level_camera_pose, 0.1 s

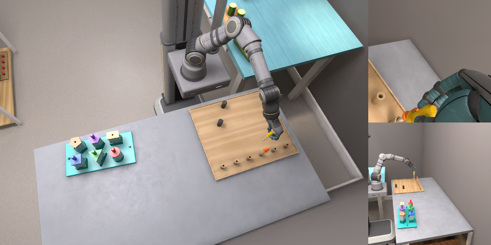R 432 983 398, 1 100 -1, 48 -1 -88, 8, tips 13 29 104, 20 49 105, 5 50 105. Base. Camera 1988, 4 91 41, 100 -4 0
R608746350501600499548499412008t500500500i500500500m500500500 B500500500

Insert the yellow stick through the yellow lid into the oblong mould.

R591744350501600499544499410000t501513495i499493498m500493497
